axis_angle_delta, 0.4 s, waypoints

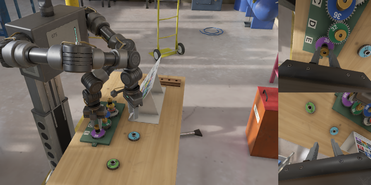R 540 -54 225, 0 0 -100, -84 54 0, 41. L 323 -80 77, 0 0 -100, 92 40 0, 26. Base. Camera 1032 -856 988, -41 72 -56, 88 48 -2

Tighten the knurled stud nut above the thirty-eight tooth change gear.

right position: 0.0 0.0 0.0
left position: 0.0 0.0 0.0; rotation: 0.00 0.00 -1.00 51.4; gripper: 0.0
base: 0.0 0.0 0.0
